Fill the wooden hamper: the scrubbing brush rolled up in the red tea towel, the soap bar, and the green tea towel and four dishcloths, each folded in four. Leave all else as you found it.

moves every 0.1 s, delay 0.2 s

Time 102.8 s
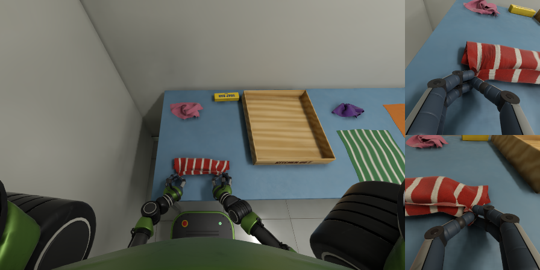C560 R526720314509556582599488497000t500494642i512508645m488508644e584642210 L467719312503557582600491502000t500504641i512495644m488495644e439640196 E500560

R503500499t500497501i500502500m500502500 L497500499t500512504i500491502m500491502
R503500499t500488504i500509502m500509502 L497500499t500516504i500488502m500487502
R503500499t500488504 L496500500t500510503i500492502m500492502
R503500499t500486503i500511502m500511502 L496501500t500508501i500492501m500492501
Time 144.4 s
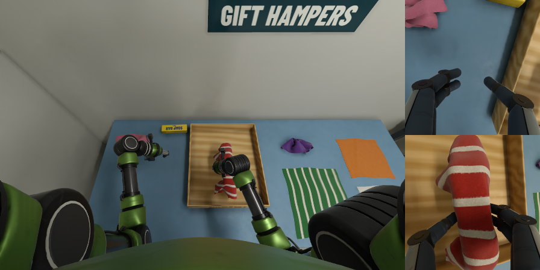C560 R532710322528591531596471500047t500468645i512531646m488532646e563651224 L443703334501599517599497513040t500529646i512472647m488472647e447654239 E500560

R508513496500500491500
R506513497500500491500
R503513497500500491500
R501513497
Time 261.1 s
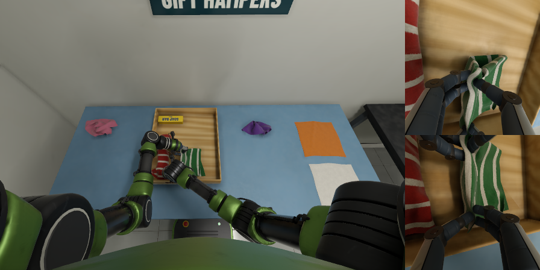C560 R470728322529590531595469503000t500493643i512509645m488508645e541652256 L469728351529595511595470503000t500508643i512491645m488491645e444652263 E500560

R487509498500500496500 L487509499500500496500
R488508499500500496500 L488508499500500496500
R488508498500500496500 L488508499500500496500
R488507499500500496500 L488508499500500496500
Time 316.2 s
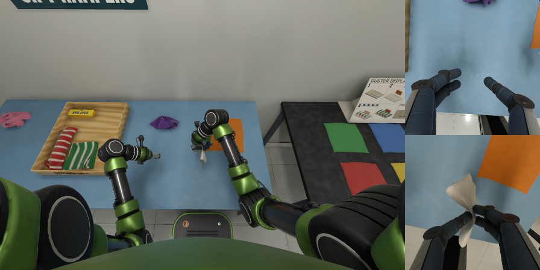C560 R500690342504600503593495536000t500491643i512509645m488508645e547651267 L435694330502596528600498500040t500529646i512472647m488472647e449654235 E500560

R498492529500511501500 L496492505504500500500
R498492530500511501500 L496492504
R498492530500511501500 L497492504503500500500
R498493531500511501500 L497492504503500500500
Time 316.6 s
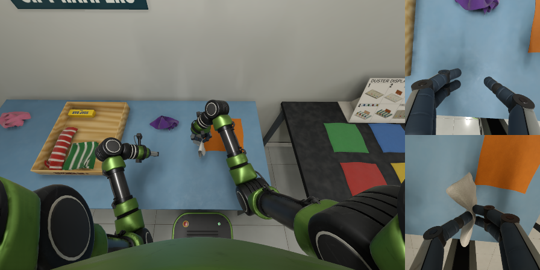C560 R499687352503600501597497522000t500491643i512508645m488508645e544648275 L433692332502595532600498500040t500529646i512472647m488472647e449654236 E500560

R498493533500511502500 L497492504503500500500
R498493534500512502500 L497492504503500500500
R498494533500511501500 L498493504503500500500
R499496522500507501500 L499495502
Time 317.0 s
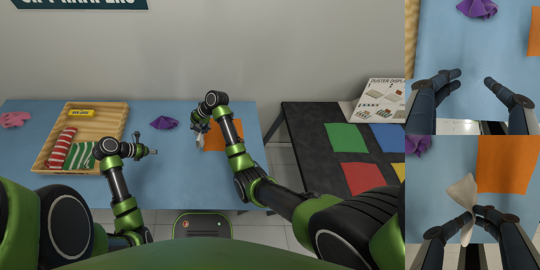C560 R498685364501600500600499508000t500491643i512508645m488508645e542645284 L432689334502594535600498500040t500529646i512472647m488472647e449654237 E500560

hold
hold
hold
hold
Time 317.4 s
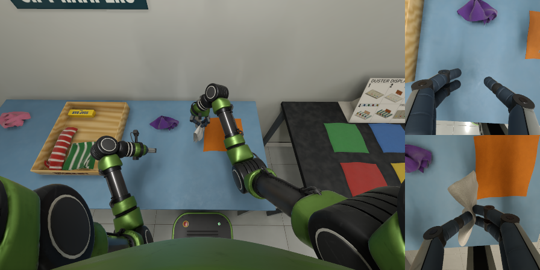C560 R497684372500600500600500500000t500491643i512508645m488508645e541641290 L431688334502593537600498500040t500529646i512472647m488472647e449654237 E500560

hold
hold
L500499500
R501499499
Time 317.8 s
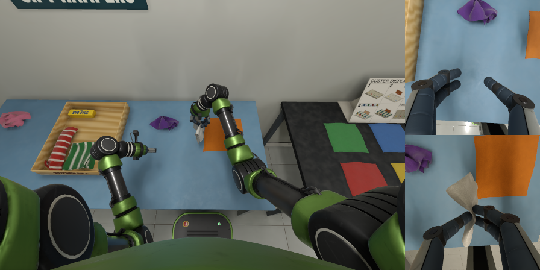C560 R497684372500600500600500500000t500491643i512508645m488508645e541641291 L431688335502593537600498500040t500529646i512472647m488472647e449654237 E500560

R501499498500501500500
hold
hold
hold
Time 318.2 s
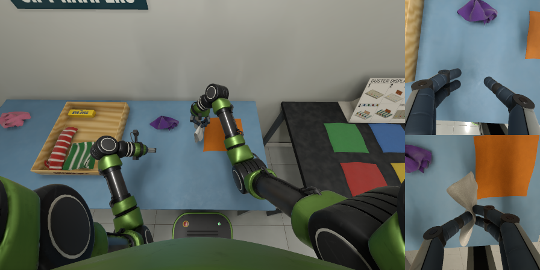C560 R497684372500600500600500499000t500491643i512508645m488508645e541641290 L431687335502593537600498500040t500529646i512472647m488472647e449654237 E500560

hold
B501503500
B502508500
B503513500
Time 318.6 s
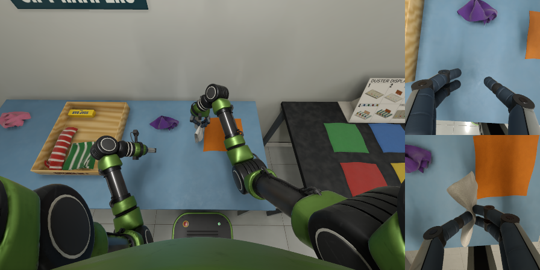C560 R497684372500600500600500499000t500491643i512508645m488508645e541641290 L431687335502593537600498500040t500529646i512472647m488472647e449654237 E500560

B504519500
B506524500
B507529500
B508533500
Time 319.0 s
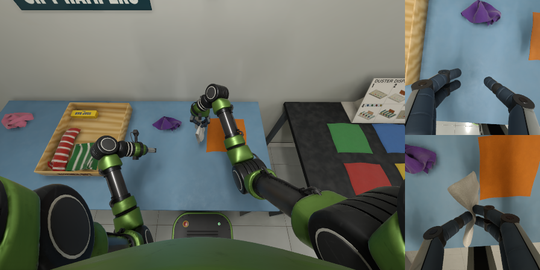C560 R497684372500600500600500499000t500491643i512508645m488508645e541641290 L431687335501593537600499500040t500529646i512472647m488472647e449654237 E500560

B509537500
B510542500
B511546500
B512549500
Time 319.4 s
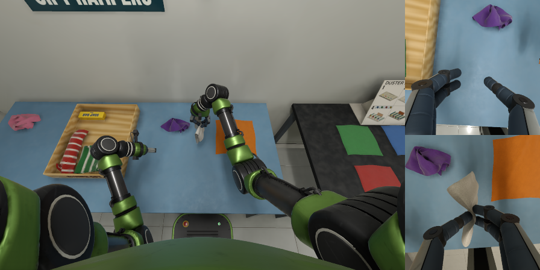C560 R497684372500600500600500499000t500491643i512508645m488508645e543641290 L431687335502593537600498500040t500529646i512472647m488472647e450654237 E500560

B513553500
B514556500
B514559500
B514561501
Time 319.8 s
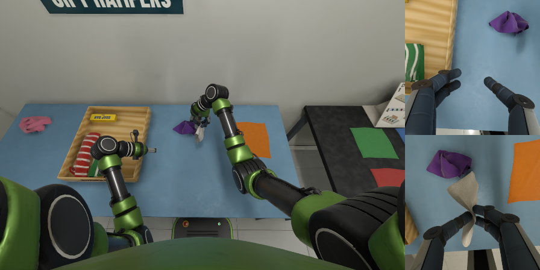C560 R497684372500600500600500499000t500491643i512508645m488508645e544641290 L431687335502593537600498500040t500529646i512472647m488472647e451654237 E500560

R500499499 B515563501
B516565500
B516566500
B516566500
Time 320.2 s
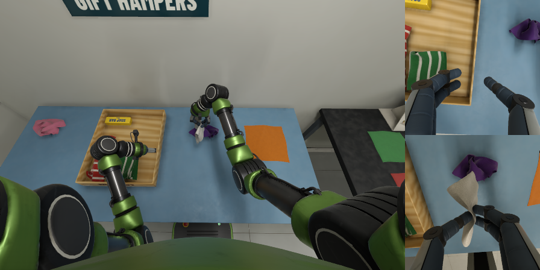C560 R497684372500600500600500499000t500491643i512508645m488508645e545641289 L431687335502593537600498500040t500529646i512472647m488472647e452654237 E500560

B516567500
B516567500
B516566500
B516565500
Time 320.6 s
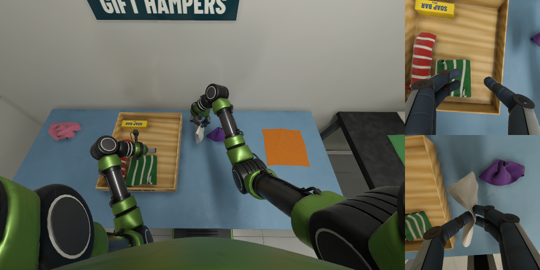C560 R497684372500600500600500499000t500491643i512508645m488508645e545641289 L431687335502593537600498500040t500529646i512472647m488472647e452654236 E500560

B516564500
B515562500
B514560501
B514558501
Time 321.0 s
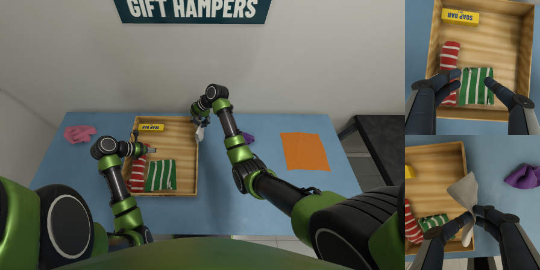C560 R498684372500600500600500499000t500491643i512508645m488508645e545641289 L431687335502593537600498500040t500529646i512472647m488472647e452654236 E500560

B513555500
B512552500
B512548500
B511544500
